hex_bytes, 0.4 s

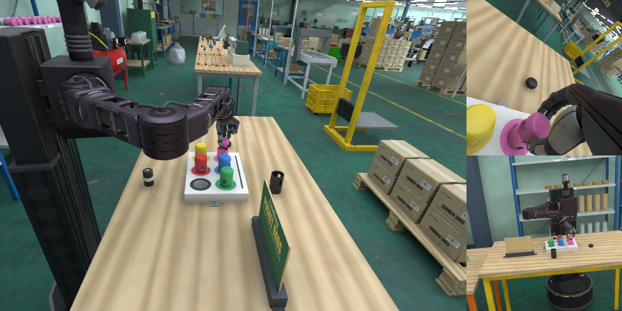R -8 381 795, 0 100 0, 33 0 94, 34, tips 12 14 104, 20 61 105, 5 61 105, -8 35 48, -18 34 43. Base. Camera 1343, 3 48 88, 100 -7 0

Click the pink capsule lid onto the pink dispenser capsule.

8007F7892800800800C6F81A8F078C7F47897D67F67857C17F58147EC800800800800800800
